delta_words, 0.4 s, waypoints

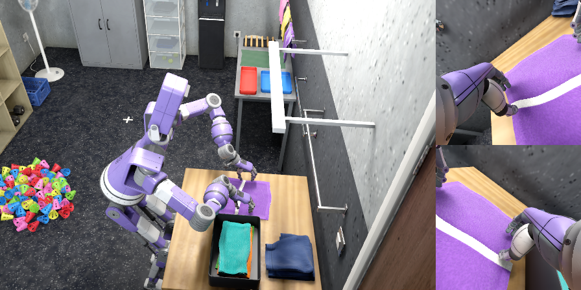R 170 1568 1305, 10 99 -1, 99 -11 -11, 46, tips 15 16 125, 21 77 125, 4 77 125, -12 78 122. L 196 1568 1514, 11 99 -1, -99 11 11, 47, tips 15 -16 124, 21 -77 125, 4 -78 125, -12 -78 122. Base. Camera 2391, 1 66 75, 100 -2 0

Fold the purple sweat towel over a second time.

R right 12 up 10 near 2 tipleft 1 close 1t500500500i500500500r499499501 L right 12 up 9 near 2 tipleft 1 open 1t500500500m500500500r499500499 B500500500
